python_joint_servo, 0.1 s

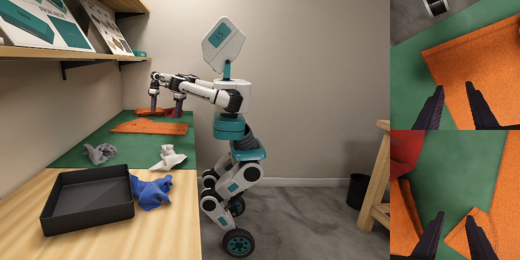R joints 98 37 -88 70 -90 94 -146, 592 -261 74, 10 0 -99, 1 100 0, 39. L joints 104 -9 -90 85 -84 88 -99, 386 -133 69, 15 -3 -99, 22 98 0, 40. Torso joints 224. Base. Camera 172 1336 443, 6 -95 -31, -100 -7 2
right.servo_j([1.710, 0.637, -1.535, 1.222, -1.564, 1.635, -2.543])
right.gripper.move(0.039)
left.servo_j([1.821, -0.150, -1.569, 1.475, -1.473, 1.538, -1.736])
left.gripper.move(0.040)
torso.move(0.224)
base.move(0.000, 0.000, 0.000)

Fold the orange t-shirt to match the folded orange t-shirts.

right.servo_j([1.697, 0.573, -1.540, 1.096, -1.590, 1.599, -2.615])
left.servo_j([1.808, -0.197, -1.566, 1.476, -1.468, 1.529, -1.713])
